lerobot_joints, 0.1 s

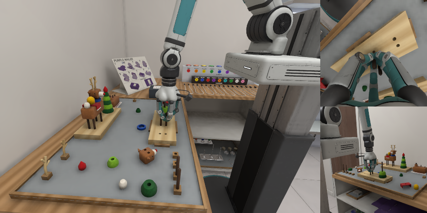R joints -12 38 128 2 14 11, 439 85 948, 1 1 -100, 100 -1 1, 4, tips 0 -9 147, 10 -3 147, 6 9 147, -6 8 147, -9 -3 147. Torso joints 860. Base. Camera 444 677 1249, 4 -92 -39, -100 -6 3
{"j1.pos": -12.3, "j2.pos": 37.6, "j3.pos": 128.0, "j4.pos": 1.7, "j5.pos": 13.7, "j6.pos": 11.1, "grip.pos": 3, "thumb_x.pos": 0.0, "thumb_y.pos": -8.8, "thumb_z.pos": 146.9, "index_x.pos": 9.7, "index_y.pos": -2.8, "index_z.pos": 146.9, "middle_x.pos": 6.4, "middle_y.pos": 8.9, "middle_z.pos": 146.9, "ring_x.pos": -6.0, "ring_y.pos": 8.5, "ring_z.pos": 147.1, "little_x.pos": -8.9, "little_y.pos": -2.6, "little_z.pos": 147.4, "t1.pos": 859.7, "forward.pos": 0.0, "left.pos": 0.0, "turn_left.pos": 0.0}

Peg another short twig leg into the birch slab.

{"j1.pos": -12.3, "j2.pos": 37.7, "j3.pos": 128.0, "j4.pos": 1.7, "j5.pos": 13.7, "j6.pos": 11.1, "grip.pos": 0, "thumb_x.pos": 0.0, "thumb_y.pos": -8.3, "thumb_z.pos": 146.4, "index_x.pos": 8.7, "index_y.pos": -2.3, "index_z.pos": 145.9, "middle_x.pos": 4.9, "middle_y.pos": 7.9, "middle_z.pos": 145.9, "ring_x.pos": -5.5, "ring_y.pos": 7.0, "ring_z.pos": 146.1, "little_x.pos": -7.9, "little_y.pos": -2.1, "little_z.pos": 146.4, "t1.pos": 859.7, "forward.pos": -0.1, "left.pos": 0.0, "turn_left.pos": 0.0}
